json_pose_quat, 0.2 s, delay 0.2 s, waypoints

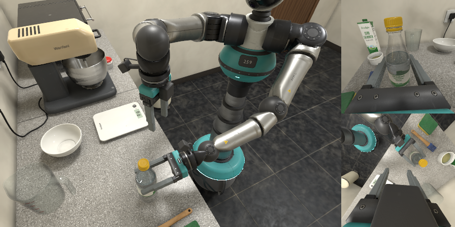R 502 -214 291, -1 1 -100, 98 -21 -1, 52. L 612 -232 120, 65 -75 -14, -76 -65 0, 60. Camera 861 -58 725, -65 -22 -72, -32 95 1
{"right": {"position": [0.502, -0.214, 0.291], "rotation": [0.007, -0.779, -0.628, -0.002], "gripper": 0.052}, "left": {"position": [0.612, -0.232, 0.120], "rotation": [0.271, 0.688, -0.315, 0.595], "gripper": 0.060}}

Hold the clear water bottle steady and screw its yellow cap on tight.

{"right": {"position": [0.501, -0.214, 0.291], "rotation": [0.007, -0.777, -0.629, -0.002]}, "left": {"position": [0.611, -0.232, 0.120], "rotation": [0.270, 0.688, -0.316, 0.596], "gripper": 0.080}}
